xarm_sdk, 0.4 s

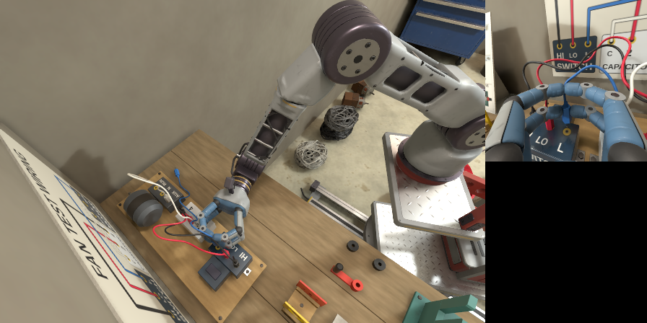R 848 411 110, 15 99 3, 99 -15 -3, 0, tips 18 -8 130, 18 5 130, -18 13 129, -18 -13 129. Base. Camera 711 554 655, 18 -57 -80, -97 -24 -5
arm.set_servo_cartesian([847.5, 410.7, 109.9, -50.6, -87.7, -48.3])
arm.set_gripper_position(0)
arm.move_thumb(18.1, -8.2, 130.5)
arm.move_index(18.4, 5.1, 130.2)
arm.move_middle(-18.4, 12.7, 128.8)
arm.move_ring(-18.4, -12.7, 128.9)
base.move(0.0, 0.0, 0.0)

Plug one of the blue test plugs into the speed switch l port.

arm.set_servo_cartesian([846.4, 411.6, 107.1, -44.7, -87.3, -54.1])
arm.move_thumb(18.2, -0.5, 125.4)
arm.move_index(18.4, -5.8, 123.1)
arm.move_middle(-18.4, 2.8, 123.8)
arm.move_ring(-18.4, -3.7, 124.5)
